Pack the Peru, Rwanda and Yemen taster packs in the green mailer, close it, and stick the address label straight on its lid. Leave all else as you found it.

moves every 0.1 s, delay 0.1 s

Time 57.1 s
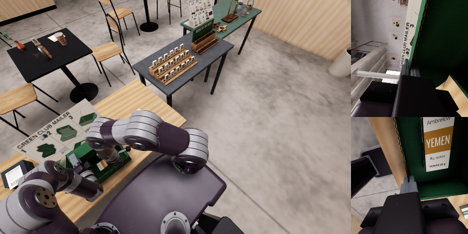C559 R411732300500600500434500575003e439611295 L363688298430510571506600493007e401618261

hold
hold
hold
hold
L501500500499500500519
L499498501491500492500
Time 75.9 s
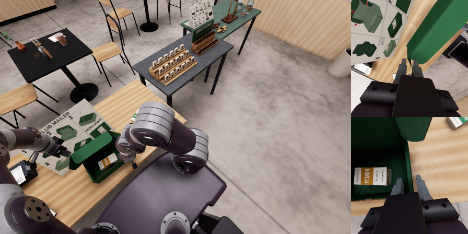C559 R414731320462585537571500571036e462617293 L360682299494600505591508460018e397573262

R517477503485505488500 L480501489498472497500
R510488503490503492500 L491500495499484499500
R507495503493502494500 L497500498499491500500
R506496503494502495500 L498500497500494500500
R505496503495502495500 L498500497500494500500
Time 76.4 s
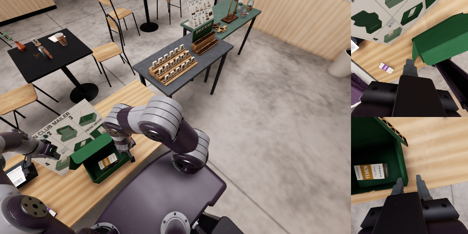C559 R421722321480596520575502566036e456601301 L351683294498600500600502505000e391578260

R504497503495502496500 L498500497500494500500
R504497503495501496500 L498501498500494499500
R505496503495501496500 L499501498500493499500
R505496503495502496500 L499500498500493500500
R503496504495502496500 L498500498500494500500
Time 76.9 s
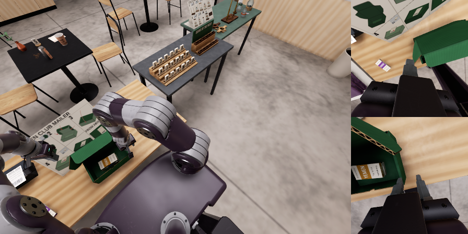C559 R423720323488599511577502564036e448597309 L349684292499600500598501517000e390579260

R503496504495502495500 L498500498499494500500
R504497502495501496500 L498500498499494500500
R504499501
hold
hold
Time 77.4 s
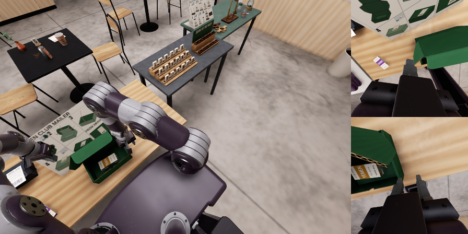C559 R425719325495600504579501562036e440593316 L348684292500600499597501526000e389580259

R501498500
hold
hold
Re502502499
Re502501499
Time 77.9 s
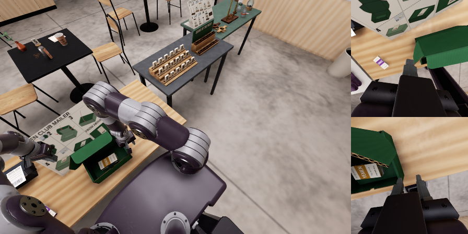C559 R424719325495600504579501562036e440593316 L348684292499600499597501526000e389580260

Re502501499
R501499500e502501499
R501500500501500500500e511504495
R502500500e514504493
R502499500500501500464e517505492 L501499500501499500500
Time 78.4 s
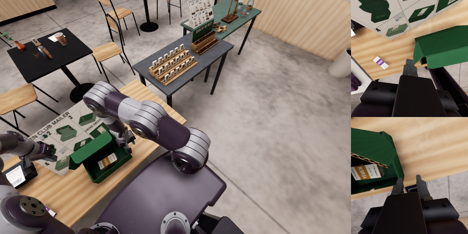C559 R424718325494600505579501562036e441593316 L348683292500600499597501526000e389580259

R505495509496504496500e515503504 L500502498500491500500
R508488518489507490500 L499506496500481499500
R507482523482510488500 L498509495500474499500
R495478529483512494500 L498513495500469500500
R481478538496512502500 L499518495500464500500
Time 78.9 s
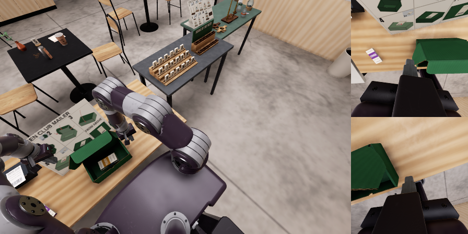C559 R427715333506600499583496555000e446593321 L347686291501600499587500549000e387582260

R473482537506514503500 L501527494500463500500
R464484524508514503500 L501533495500467501500
R465488509505512502500 L501532496500476501500
R471492498502509501500 L501527498500486500500
R484496496501505501500 L501515499501494500500
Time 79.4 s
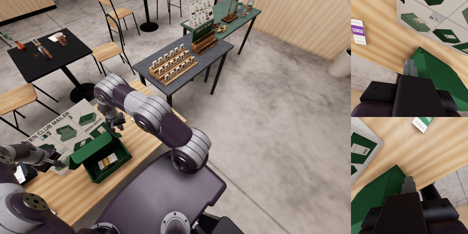C559 R411706347501600499594499534000e446593324 L347701288501600499544501590000e384592260

L502505499
hold
hold
hold
hold
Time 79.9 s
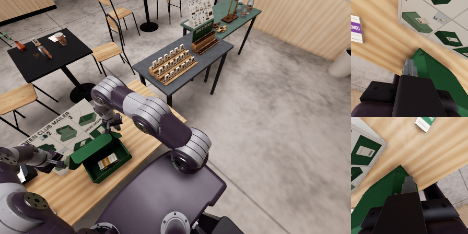C559 R407705346500600500596500530000e445593323 L347705288501600500539500592000e383595260

hold
R503499499
R504499499
hold
hold
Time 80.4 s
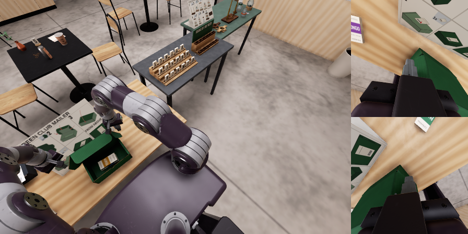C559 R408705346500600500596500530000e445593323 L347705288501600500539500592000e383595260

hold
R502502494 L511501500
R503504488 L520503499
R503503486 L520501499
R501500487 L516500499
R499500488 L514500500
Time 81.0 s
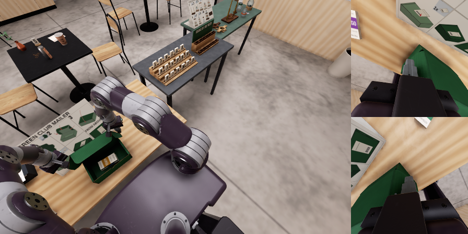C559 R408706342500600500596500530000e444593321 L352706288500600500539500592000e386593261

R497500489 L512500502
R497500489 L511499504
R496500490 L511499504
R496500492 L510499504
R496499493 L509499504
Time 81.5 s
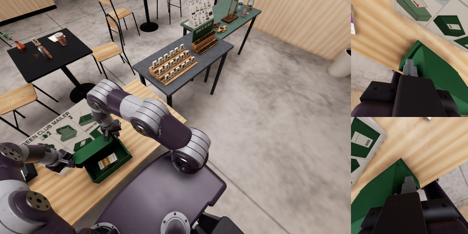C559 R406707336500600500596500530000e443593318 L358706289501600500539500592000e388592263

R497499496
hold
L501499500
hold
R502499499
R503500498 L503500499
